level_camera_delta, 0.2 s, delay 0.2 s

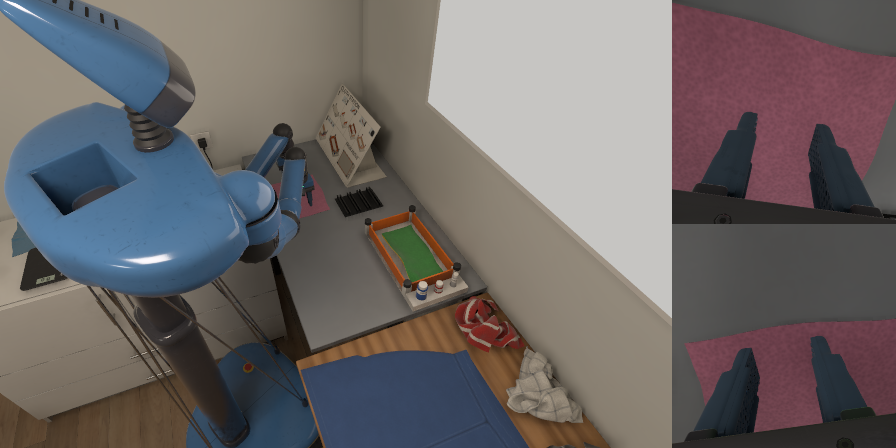R -169 1068 1210, 4 100 1, -93 4 -36, 42. L -229 1069 1376, 4 100 1, 93 -4 36, 42. Base. Camera 1133, -3 70 71, 100 4 0

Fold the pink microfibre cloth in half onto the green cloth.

R471522524499502504500 L476522525499502504500 B500500500
